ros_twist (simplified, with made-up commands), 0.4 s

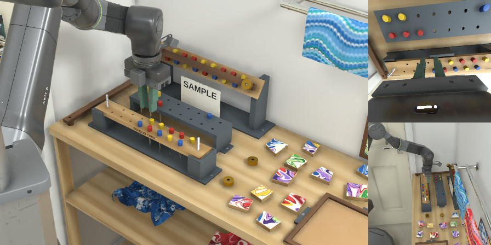R 448 -459 100, 0 0 -100, -90 -43 0, 20. Camera -747 37 944, 73 -37 -57, -44 -90 1

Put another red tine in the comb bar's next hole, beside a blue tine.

twist: {linear: {x: 0.086, y: -0.105, z: -0.014}, angular: {x: 0.00, y: 0.00, z: 0.00}}
gripper: {position: 0.020}
